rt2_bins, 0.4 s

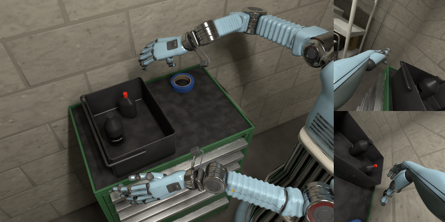R 455 -519 1197, -14 -40 -91, 94 -34 0, 89, tips 16 36 127, 25 142 128, 6 141 127, -12 142 122, -28 145 106. L 663 -190 1071, 9 -92 -38, -99 -14 10, 31, tips 58 -136 69, 31 -195 102, 5 -173 130, -18 -184 112, -43 -169 88. Camera 754 270 1897, -25 -61 -75, -91 41 -3

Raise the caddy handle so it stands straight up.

0 128 128 128 128 128 128 47 128 128 128 128 128 128 128 128 128 128 128 128 128 128 128 128 128 128 128 128 128 255 113 136 134 128 144 141 129 168 79 133 193 76 143 200 91
